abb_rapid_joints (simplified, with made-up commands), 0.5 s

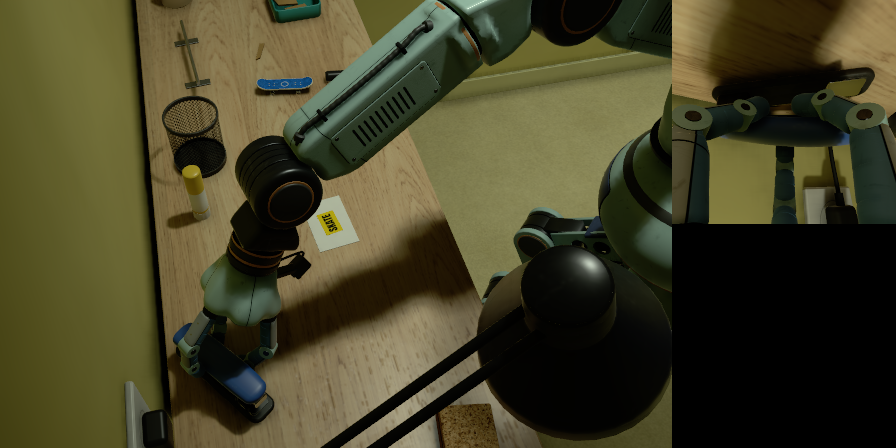R joints -58 51 61 3 36 -81, 347 667 41, 10 47 -88, -71 65 27, 32, tips 0 -22 144, 19 5 143, -26 16 146. Torso joints 167. Camera 41 890 769, 32 -51 -80, -85 -53 0
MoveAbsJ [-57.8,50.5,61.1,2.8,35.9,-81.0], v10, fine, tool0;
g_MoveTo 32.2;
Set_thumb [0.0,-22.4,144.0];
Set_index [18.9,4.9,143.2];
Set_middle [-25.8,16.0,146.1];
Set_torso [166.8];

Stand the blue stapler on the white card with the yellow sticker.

MoveAbsJ [-57.4,45.0,65.1,3.1,37.3,-81.6], v100, fine, tool0;
g_MoveTo 17.7;
Set_thumb [0.0,-14.7,140.9];
Set_index [6.9,6.0,139.3];
Set_middle [-6.5,3.9,138.3];
